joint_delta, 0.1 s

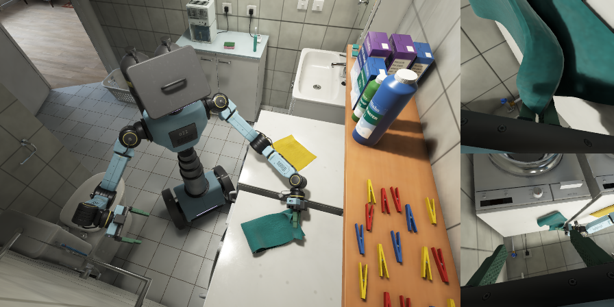R joints 33 45 11 107 91 -98 -28, 455 -321 1065, 44 70 -57, -85 53 1, 100. L joints 48 26 -18 54 82 -48 -6, 711 286 897, 76 -54 -37, 16 69 -71, 6. Torso joints 234. Camera 901 -129 1975, -53 26 -81, 47 88 -3

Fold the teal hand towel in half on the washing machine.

L509496495487494499501494
